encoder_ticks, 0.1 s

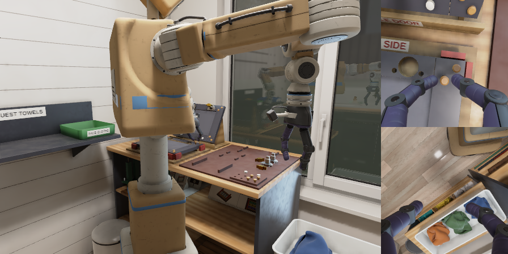R joints 104 54 -103 122 -84 5 78, 323 -330 1091, 0 0 -100, 17 99 0, 61, tips 0 -39 146, 0 38 147. L joints 84 72 -120 95 -42 -22 -122, 368 551 943, 29 22 -93, 63 -77 1, 18, tips 0 18 146, 0 -17 146. Torso joints 664. Base. Camera -159 -851 1310, 33 93 -19, 94 -33 0
3227,2660,873,3439,1095,2109,2930,61,0,-39,146,0,38,147,3001,2873,682,3125,1568,1792,658,18,0,18,146,0,-17,146,664,0,0,2048

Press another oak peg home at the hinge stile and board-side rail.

3227,2660,873,3439,1095,2109,2930,61,0,-39,146,0,39,147,3001,2872,682,3125,1567,1792,658,8,0,12,145,0,-12,146,664,0,0,2048
